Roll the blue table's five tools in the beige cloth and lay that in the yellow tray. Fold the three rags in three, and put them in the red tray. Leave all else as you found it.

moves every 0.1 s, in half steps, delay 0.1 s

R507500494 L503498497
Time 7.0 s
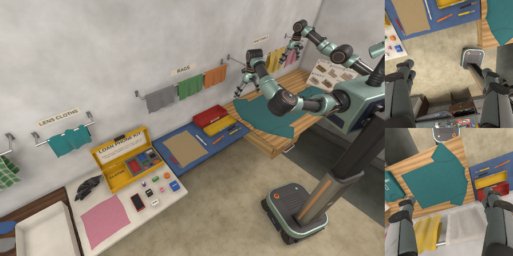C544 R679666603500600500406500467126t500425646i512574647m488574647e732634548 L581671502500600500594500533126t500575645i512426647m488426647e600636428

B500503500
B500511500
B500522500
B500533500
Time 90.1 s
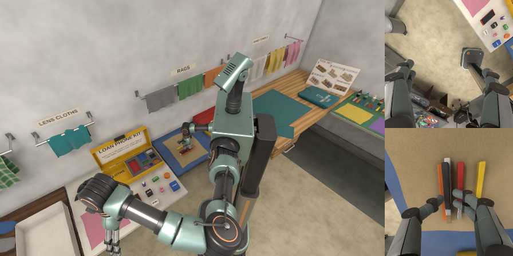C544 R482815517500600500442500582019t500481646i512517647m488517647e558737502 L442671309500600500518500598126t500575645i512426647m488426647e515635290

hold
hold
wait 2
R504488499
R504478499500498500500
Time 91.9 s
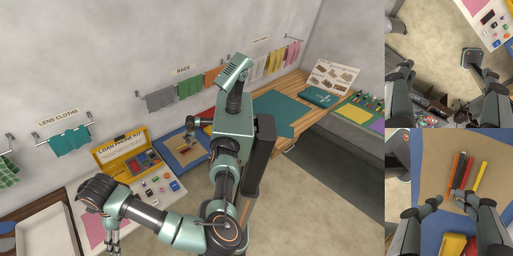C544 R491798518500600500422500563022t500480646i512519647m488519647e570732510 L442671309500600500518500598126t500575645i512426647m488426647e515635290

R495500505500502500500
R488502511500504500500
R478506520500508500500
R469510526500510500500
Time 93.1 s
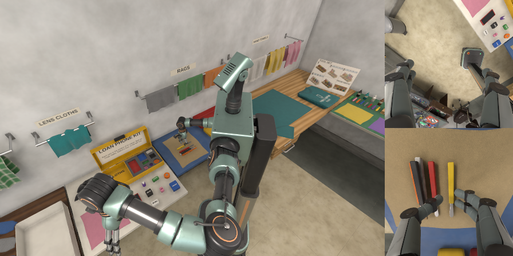C544 R473815531501600499439501580022t500480646i512519647m488519647e547734510 L442671309500600500518500598126t500575645i512426647m488426647e515636290

R500534502
R500522500
R502510501
hold
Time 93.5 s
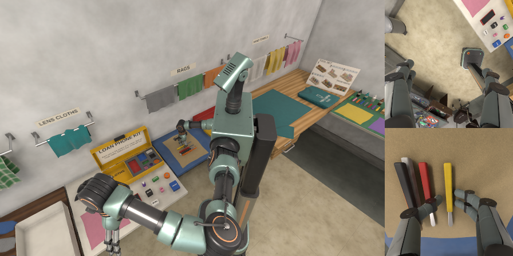C544 R473820531500600500440500580022t500480646i512519647m488519647e544735509 L442671309500600500518500598126t500575645i512426647m488426647e515636289

hold
hold
Rt500506500i500494500m500494500
hold
Rt500506500i500494500m500494500
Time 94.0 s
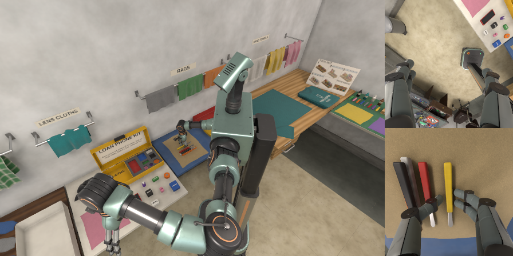C544 R473820531500600500440500580012t500485646i512514647m488514647e545735509 L442671309500600500518500598126t500575645i512426647m488426647e515636290

Rt500506500i500494500m500494500
Rt500501500i500499500m500497500
Rt500504498i500497498m500497498
Rt500507496i500494497m500495497
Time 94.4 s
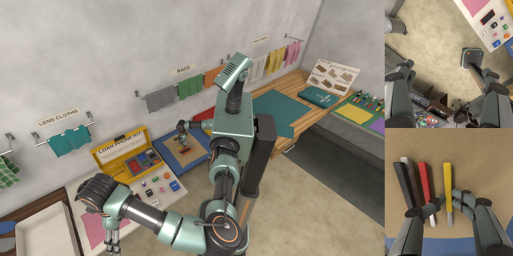C544 R473820531500600500440500580010t500486646i512513647m488513647e545735509 L442671309500600500518500598126t500575645i512426647m488426647e515636290

hold
Rt500507497m500494498
Ri500494498
hold
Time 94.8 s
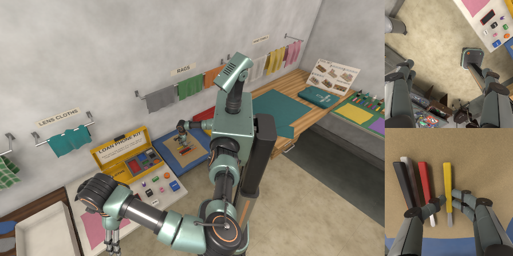C544 R473820531500600500440500580009t500487645i512513647m488513647e545735509 L442671309500600500518500598126t500575645i512426647m488426647e515636290

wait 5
R502496500
R502490500
R502484501498498500500
R502480501
R505476497
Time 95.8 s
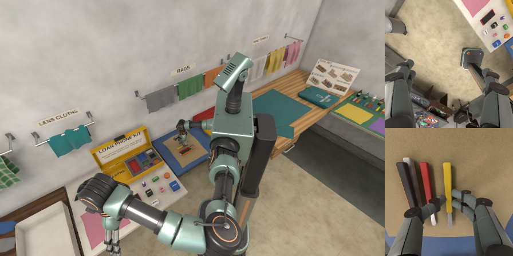C544 R473817531500600500439500580009t500487645i512513647m488513647e546735509 L442671309500600500518500598126t500575645i512426647m488426647e515636290

R508476490500502500500
R513478485
R516482482
R518486479
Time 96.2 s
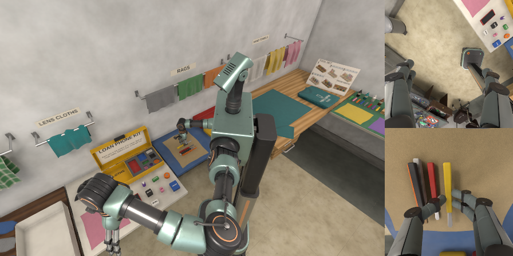C544 R475813529500600500440500580009t500487645i512513647m488513647e550735509 L442671309500600500518500598126t500575645i512426647m488426647e515636290

R519492477
R519498477
R519502477
R518502479
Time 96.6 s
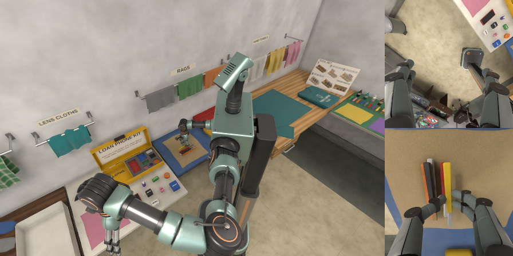C544 R478812524500600500440500580009t500487645i512513647m488513647e554736506 L442671309500600500518500598126t500575645i512426647m488426647e515635290

R515502484
R512502489
R509504494
R505502497
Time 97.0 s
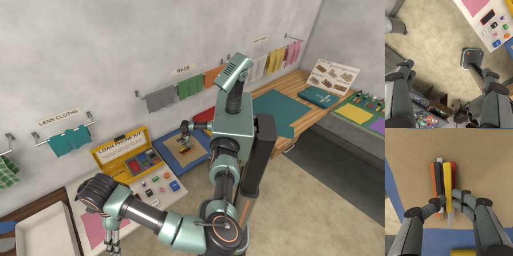C544 R481813521500600500440500580009t500487645i512513647m488513647e557736504 L442671309500600500518500598126t500575645i512426647m488426647e515635290

hold
R502498501500502500500
hold
hold
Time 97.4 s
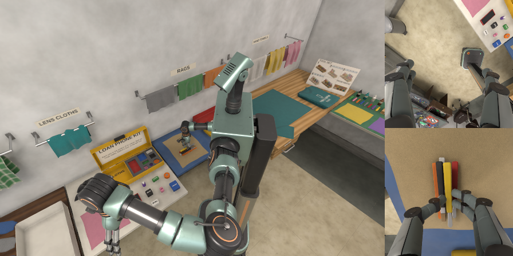C544 R481813520500600500441500581009t500487645i512513647m488513647e557736504 L442671309500600500518500598126t500575645i512426647m488426647e515635290

R500502500
hold
R502502501
R502500501
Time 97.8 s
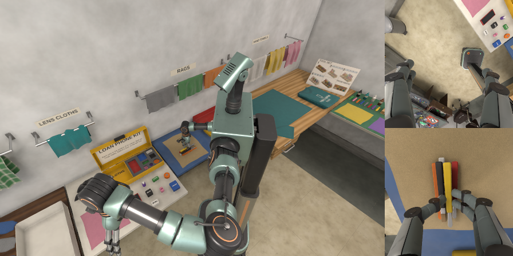C544 R481814520500600500441500581009t500487645i512513647m488513647e557736504 L442671309500600500518500598126t500575645i512426647m488426647e515635290

hold
hold
Rt500503499i500497499m500497499
Rt500499500i500499500m500499500
Rt500499500i500502500m500502500
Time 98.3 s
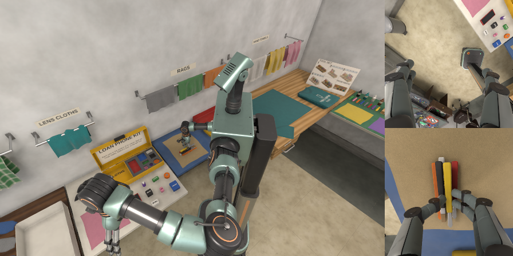C544 R481814520500600500441500581011t500485646i512513647m488513647e557736504 L442671309500600500518500598126t500575645i512426647m488426647e515635290

Rt500498500i500503500m500503500
Rt500497500i500504500m500504500
hold
hold
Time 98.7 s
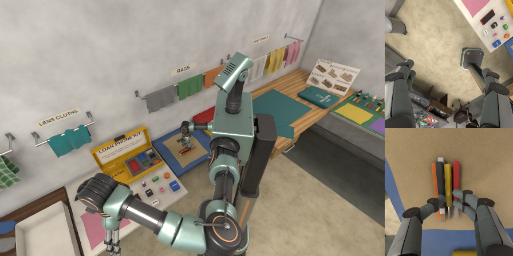C544 R481814520500600500441500581018t500482646i512517647m488517647e557736504 L442671309500600500518500598126t500575645i512426647m488426647e515635290

hold
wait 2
R502490501
R502480501
R502468501500498500500
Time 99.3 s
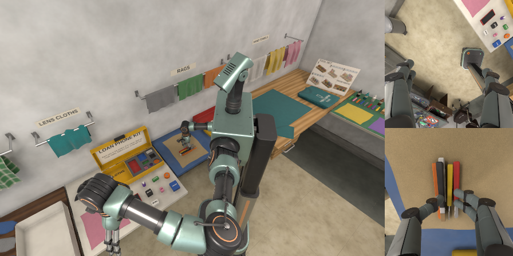C544 R481812520500600500441500581018t500482646i512517647m488517647e557736505 L442671309500600500518500598126t500575645i512426647m488426647e515635290

R504458501500494500500
R511454502500484500500
R518458500500476500500
R529464499500470500500
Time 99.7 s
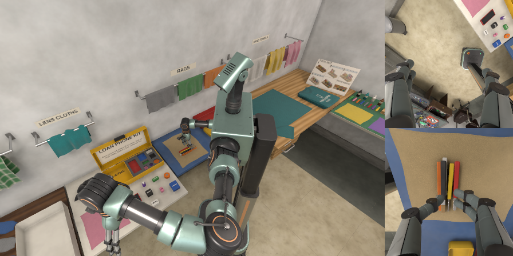C544 R483802520500600500431500572018t500482646i512517647m488517647e561735508 L442671309500600500518500598126t500575645i512426647m488426647e515635290

R536468497500470500500
R538478497500474500500
R536486497500478498500
R531494499498482499500
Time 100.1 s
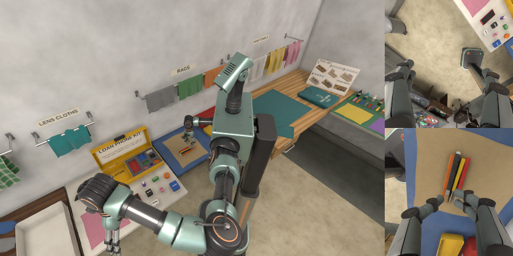C544 R491798519500600500419500558018t500482646i512517647m488517647e569732511 L442671309500600500518500598126t500575645i512426647m488426647e515635290

R522496499498488500500
R513498501
R506500501
hold
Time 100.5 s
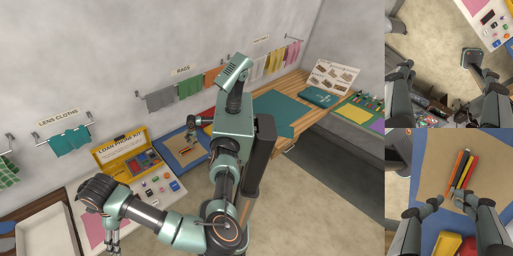C544 R493798519500600500417500555018t500482646i512517647m488517647e571730513 L442671309500600500518500598126t500575645i512426647m488426647e515635290

hold
hold
B497501494
B493503483
B487506470
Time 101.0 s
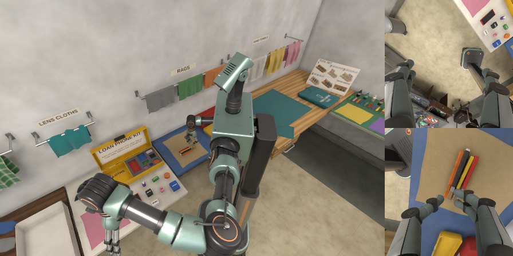C544 R495798520500600499418500557018t500482646i512517647m488517647e574730512 L440671311500600500520500598126t500575645i512426647m488426647e514636290

B482508459
B478510450
B474513440
B471515432
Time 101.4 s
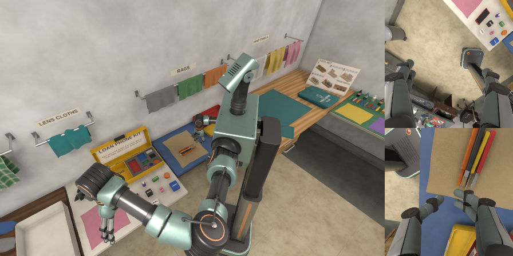C544 R515798522500600499425500566018t500482646i512517647m488517647e595730503 L435671321500600500531500595126t500575645i512426647m488426647e503636291

B469516426
B467517421
B466517419
B466517420
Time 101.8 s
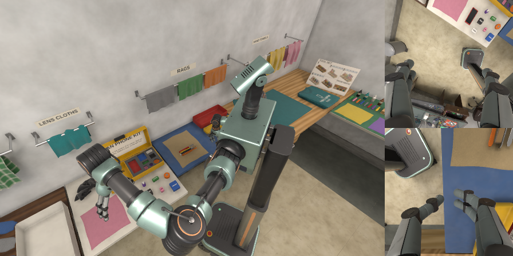C544 R549798519500600499442500581018t500482646i512517647m488517647e624730482 L428671340500600500551500586126t500575645i512426647m488426647e488635297

B467517422
B468516424
B472514432
B474513438
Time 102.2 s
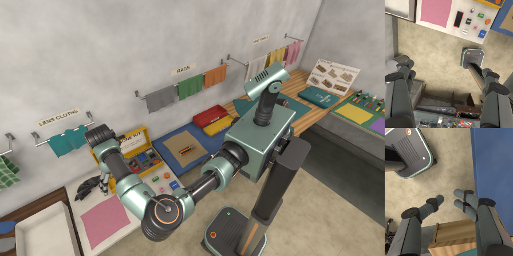C544 R587798507500600500463500593018t500482646i512517647m488517647e647730457 L425671363500600500571500571126t500575645i512426647m488426647e474635306

B478511448
B483508459
B488506470
B492504482
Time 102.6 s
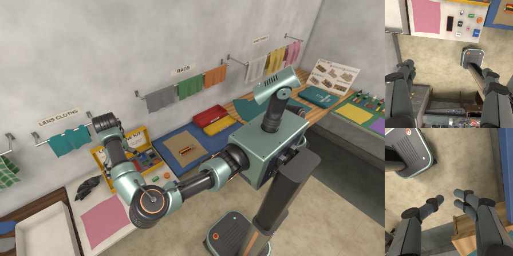C544 R604798497499600500476500597018t500482646i512517647m488517647e658730440 L426671375500600500579500561126t500575645i512426647m488426647e467635312

hold
hold
hold
hold
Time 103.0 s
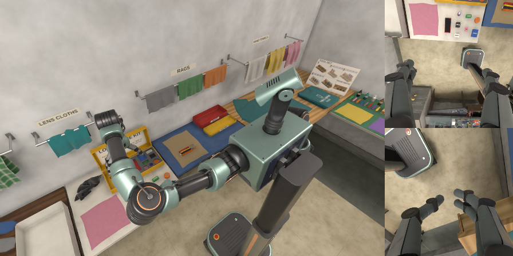C544 R605798496500600500477500597018t500482646i512517647m488517647e659730438 L425671377500600500580500560126t500575645i512426647m488426647e466635312

hold
hold
hold
R502504500 L503502497
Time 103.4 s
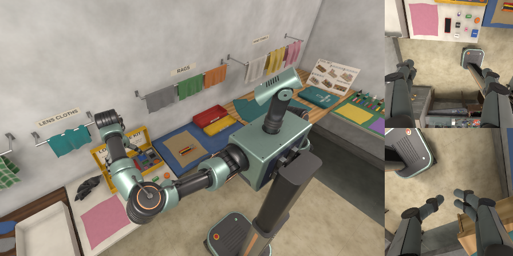C544 R605798496500600500477500597018t500482646i512517647m488517647e659730438 L425671377500600500580500560126t500575645i512426647m488426647e466635312

R502516500e500516500 L502514500e500514500
R502530500e500532502 L502530500e502526501
R502542500e500544500 L504542499e500544500
R502552500e495546497 L504550499e492566500
